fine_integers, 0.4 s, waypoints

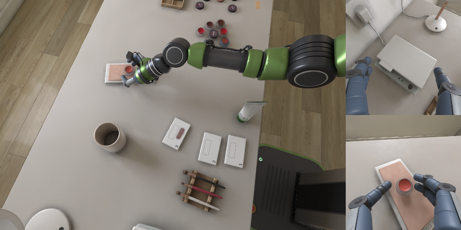R 859 -147 38, 75 -22 -62, -13 -97 18, 47, tips 0 -34 145, 12 30 146, -12 30 147. L 518 385 174, 45 37 -81, 58 -81 -5, 126, tips 0 75 145, 12 -74 147, -12 -74 147. Camera 573 202 692, 11 -34 -94, -94 -33 1
85917,-14740,3839,26453,-684,12337,4670,0,-3388,14529,1152,2955,14631,-1151,3030,14685,51842,38528,17436,-26601,-8377,-8350,12610,0,7518,14543,1152,-7409,14653,-1152,-7409,14653

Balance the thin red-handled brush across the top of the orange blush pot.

82232,-11670,8685,26541,-255,12305,4432,0,-3109,14528,1151,2933,14647,-1152,3055,14685,51830,38540,17452,-26597,-8374,-8357,12610,0,7520,14542,1151,-7410,14652,-1151,-7410,14652
